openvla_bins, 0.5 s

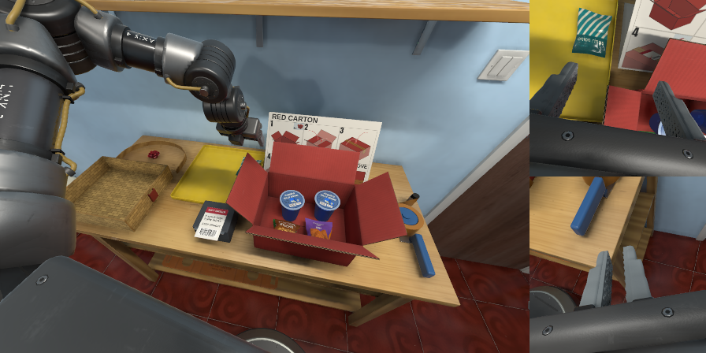R 603 283 435, -22 -11 97, 96 -20 20, 14. L -53 -115 633, 16 18 97, 96 19 -19, 80. Base. Head 20 46. Camera 653, 0 -70 -72

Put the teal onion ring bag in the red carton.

128 128 128 128 128 128 32 86 97 200 166 137 124 186 128 128 128 128 128
